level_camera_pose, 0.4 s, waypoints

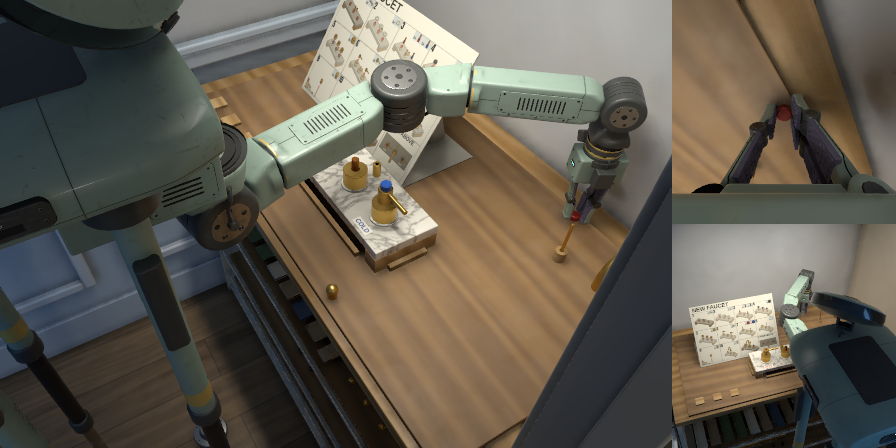R 463 806 783, 0 100 0, 100 0 0, 18. Base. Camera 838, 0 73 68, 100 0 0
R616701446500600500600500500018 B500500500

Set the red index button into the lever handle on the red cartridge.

R609687447500600500600500500000
